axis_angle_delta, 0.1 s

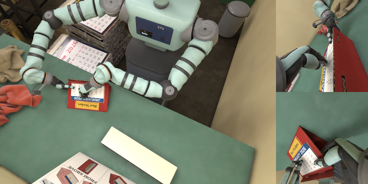R 479 -288 49, -22 97 -9, -28 -15 -95, 3, tips 11 19 106, 17 35 95, 5 33 90. L 486 -200 60, 8 -11 -99, -76 63 -13, 0, tips 12 -41 103, 19 -44 106, 4 -43 105. Base. Camera 749 175 904, -41 -15 -90, -40 92 2

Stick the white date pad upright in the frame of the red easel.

right position: 0.0 0.0 0.0; rotation: -0.96 -0.23 0.13 0.3; gripper: 0.0; thumb: 0.2 2.4 -0.6; index: 0.0 -0.1 -0.1; middle: 0.1 -0.7 -0.6
left position: -0.1 0.0 -0.3; rotation: 0.76 0.49 -0.42 0.2; thumb: 0.3 -2.0 -1.1; index: -0.3 1.6 -0.8; middle: 0.1 0.7 -0.4
base: 0.0 0.0 0.0
